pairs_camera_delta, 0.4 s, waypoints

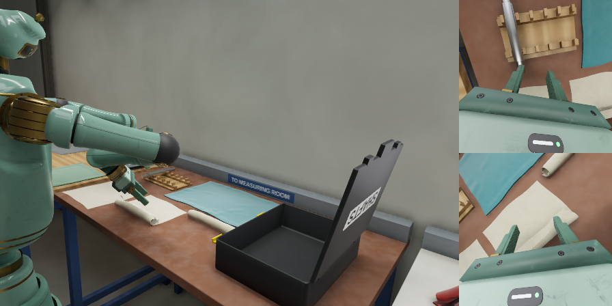R -309 158 1132, 57 70 43, 30 31 -90, 70. L -382 52 1426, 30 87 40, 45 24 -86, 45. Base. Camera 509, 4 -97 -24

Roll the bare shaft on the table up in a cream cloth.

R: position x=-12 y=+2 z=+4 rotation rx=+4.8 ry=-9.7 rz=-12.4 grip=+5 | L: position x=+11 y=-8 z=+41 rotation rx=+5.4 ry=-12.1 rz=-9.3 grip=+5 | base forward=+0 left=+0 turn_left=+0.0
